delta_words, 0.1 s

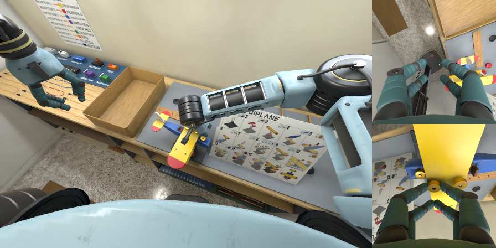R 58 481 291, 20 92 33, -85 0 53, 17, tips 19 -16 130, 19 17 131, -19 6 127, -19 -6 127. L -330 276 262, 0 100 0, 66 0 75, 26, tips 19 21 131, 19 -21 131, -19 -21 131, -19 21 131. Base. Head 5 57. Camera 692, 0 84 54, 100 0 0

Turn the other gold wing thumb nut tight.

R right 4 up 1 near 6 cw 34 close 15t500514494i500477489m500489495r500511495 L right 0 open 1t500501500i500500500m500500500r500500500 B500500500
